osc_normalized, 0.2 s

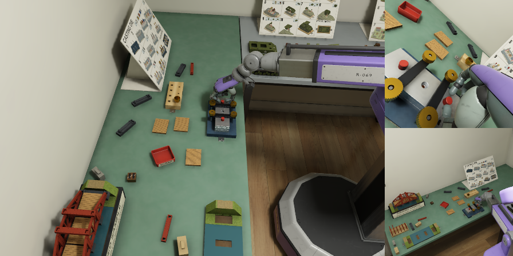R 682 -164 54, -4 2 -100, 100 6 -4, 5, tips 17 29 104, 18 65 105, 7 33 77, -8 29 70, -17 31 61. Base. Camera 758 807 975, 3 -66 -75, -100 -7 2

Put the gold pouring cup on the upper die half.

[0.000, 0.000, 0.000, 0.000, 0.000, 0.000, 0.87, -0.001, 0.009, 0.000, 0.000, 0.000, 0.000, 0.000, 0.006, 0.013, 0.000, 0.006, 0.014, -0.005, 0.005, 0.019, 0.000, 0.000, 0.000]
